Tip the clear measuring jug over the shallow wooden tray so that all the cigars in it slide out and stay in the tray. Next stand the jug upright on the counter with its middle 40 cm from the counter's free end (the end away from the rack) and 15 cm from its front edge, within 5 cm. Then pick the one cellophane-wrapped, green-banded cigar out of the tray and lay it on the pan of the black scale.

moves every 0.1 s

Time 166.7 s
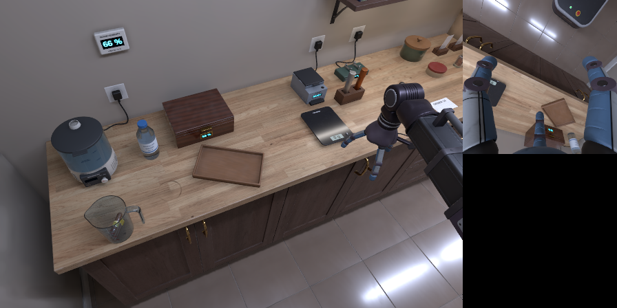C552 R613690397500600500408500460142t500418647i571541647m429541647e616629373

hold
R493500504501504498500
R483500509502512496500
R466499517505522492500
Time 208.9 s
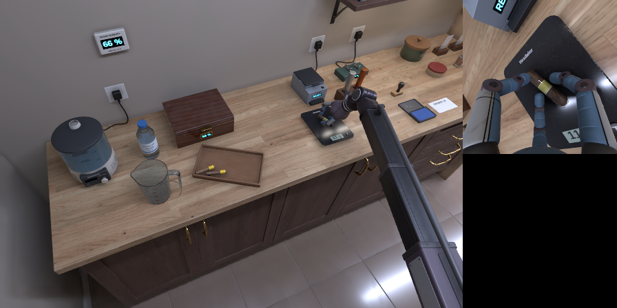C552 R613748500469586540553551432038t500473646i524514647m476513646e633695450

hold
R500499500
R500495500e500495500
R500487500e500487500
R500477500e501479499
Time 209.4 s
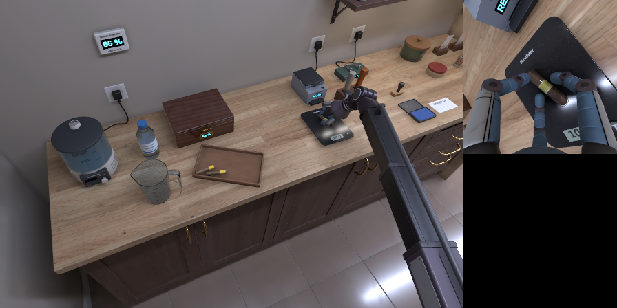C552 R613747500469586540553551432039t500473647i524514647m476514646e633694450

R500469500e502473498
R500464500e503471497
R500465500e502471497
R500467500e501471499
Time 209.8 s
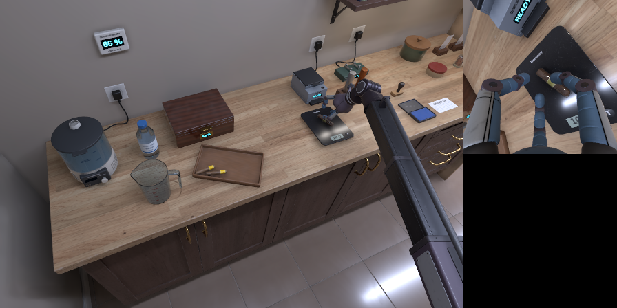C552 R613737500468585541553553433039t500473647i524514647m476514646e633684449

R500467500e501472499
R500467500498500499500e501472500
R500470500e499472501
R500477500e498475503
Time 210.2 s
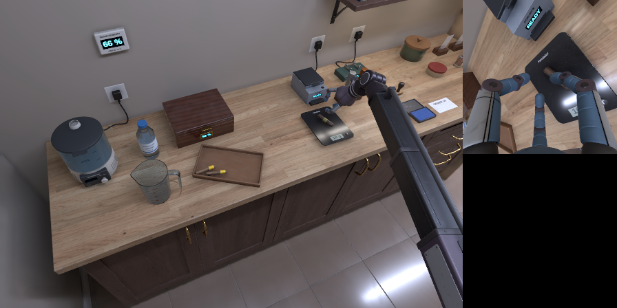C552 R613727500468585541552552433039t500473647i524514647m476514646e633674449

hold
hold
hold
hold
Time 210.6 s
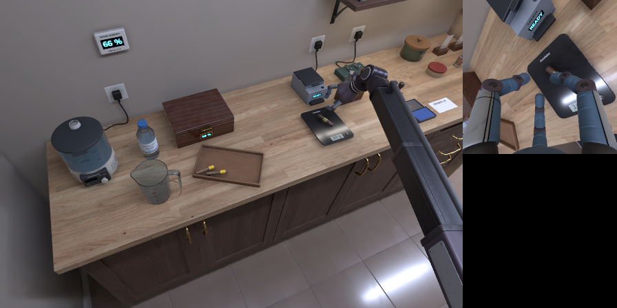C552 R613723500468586540553551432039t500473647i524514647m476514646e633670450

hold
hold
hold
hold
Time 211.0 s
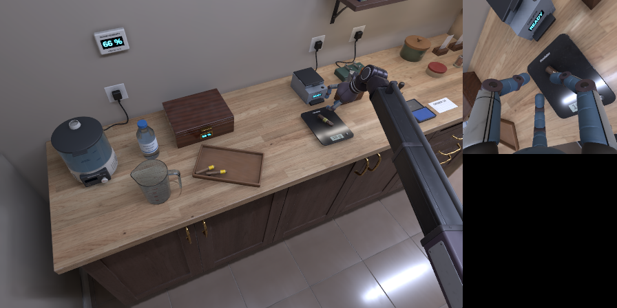C552 R613723500468586540553551432039t500473647i524514647m476514646e633670450

hold
hold
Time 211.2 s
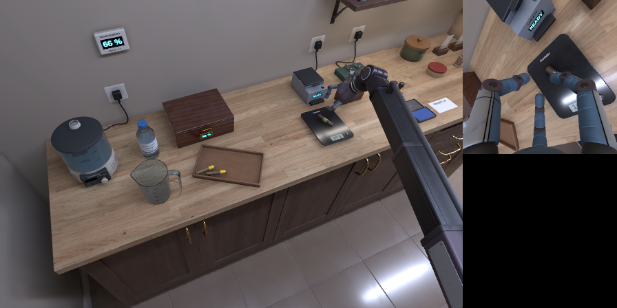C552 R613723500468586540553551432039t500473647i524514647m476514646e633670450

hold
hold
hold
hold
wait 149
done
